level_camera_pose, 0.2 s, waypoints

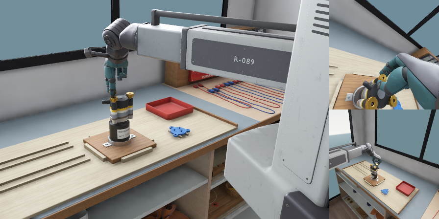R -161 372 1061, 2 100 -1, -25 1 97, 16, tips 17 32 122, 23 62 122, 7 63 123, -8 29 69, -16 30 59. Base. Camera 572, 1 38 92, 100 -3 0
R460593515502600499475501597016t500500500i500500500m500500500r500500500l500500500 B500500500

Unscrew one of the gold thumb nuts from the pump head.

R460593515501600500430501572001t499514495i499496499m500491497r500500496l500500498
